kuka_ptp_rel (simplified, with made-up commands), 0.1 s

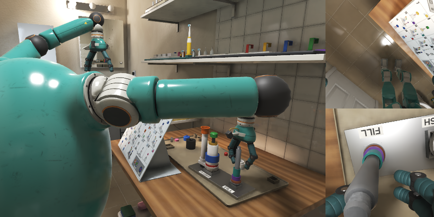R joints 43 92 -45 91 95 -79 -36, 399 -521 106, -1 1 -100, 68 73 0, 36, tips 0 -28 146, 12 26 147, -12 25 147. L joints 116 55 -66 71 -72 115 -43, 492 193 442, 0 0 -100, 0 -100 0, 126, tips 0 75 145, 12 -74 147, -12 -74 147. Torso joints 481. Base. Camera -388 -502 463, 91 35 -21, 36 -93 1

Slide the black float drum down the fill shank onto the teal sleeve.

R: PTP_REL {A1 1.83, A2 -2.73, A3 -0.37, A4 -2.89, A5 -3.73, A6 0.18, A7 -0.09}
R: GRIP(63.8)
L: PTP_REL {A1 -0.01, A2 -0.03, A3 -0.01, A4 -0.07, A5 -0.02, A6 0.00, A7 -0.05}
